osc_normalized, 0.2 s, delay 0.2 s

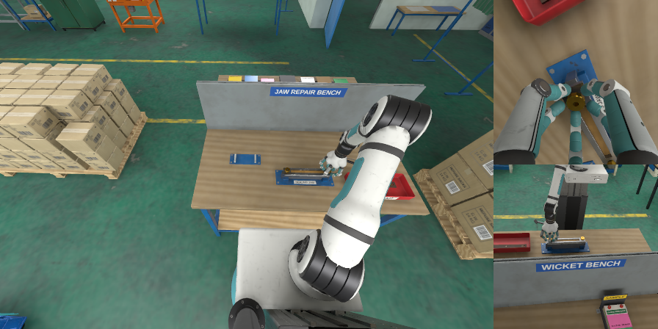R 560 -260 97, 0 0 -100, -20 98 0, 36, tips 0 -26 147, 25 -8 147, 15 21 146, -16 21 147, -25 -8 147. Base. Camera 14 187 944, 56 1 -83, 3 -100 0

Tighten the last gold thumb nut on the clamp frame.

[0.000, 0.005, 0.000, -0.001, 0.007, 0.246, 0.55, 0.000, 0.000, 0.000, 0.000, 0.000, 0.000, 0.000, 0.000, 0.000, 0.000, 0.000, 0.000, 0.000, 0.000, 0.000, 0.000, 0.000, 0.000]
